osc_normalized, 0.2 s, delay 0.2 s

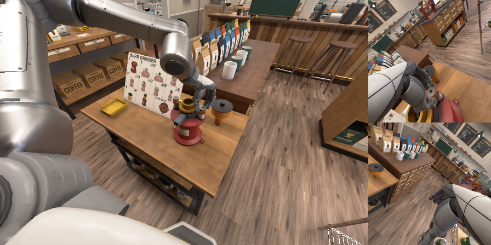R 406 -388 444, 0 0 -100, 100 0 0, 104, tips 9 -10 133, 25 112 135, 7 113 135, -11 113 131. L 530 141 216, 0 2 -100, -88 47 1, 28, tips 15 -29 134, 25 -73 135, 6 -73 135, -11 -44 71. Base. Head 25 45. Camera 127 33 546, 64 30 -71, 42 -91 0

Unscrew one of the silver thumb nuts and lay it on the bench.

[-0.002, -0.003, 0.000, 0.000, 0.000, 0.000, -1.00, 0.000, 0.000, 0.000, 0.000, 0.000, 0.000, 0.000, 0.000, 0.000, 0.000, 0.000, 0.000, -0.002, 0.000, 0.000, -0.001, 0.002, -0.010, 0.46, 0.000, 0.000, 0.000, 0.000, 0.000, 0.000, 0.000, 0.000, 0.000, 0.000, 0.000, 0.000, 0.000, 0.000, 0.000, 0.000, 0.000]
